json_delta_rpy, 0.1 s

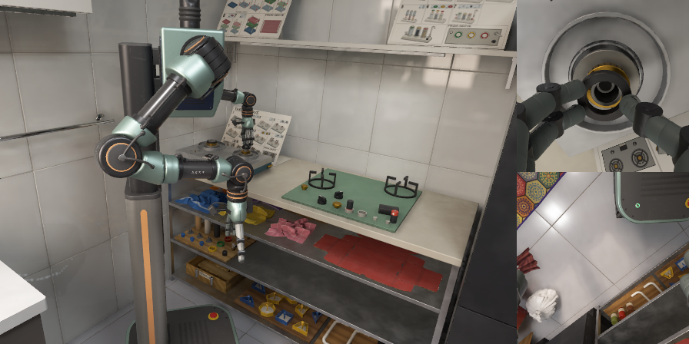R 152 -275 868, 0 0 -100, 0 100 0, 126, tips 0 -75 146, 12 74 147, -12 74 147. L 389 599 924, 0 0 -100, -17 98 0, 28, tips 0 23 145, 12 -22 147, -12 -22 147. Base. Camera -57 -1201 1446, 26 90 -34, 96 -26 5

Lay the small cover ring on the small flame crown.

{"left": {"position": {"x": 0.6, "y": 1.4, "z": -0.1}, "grip": 0.11}}
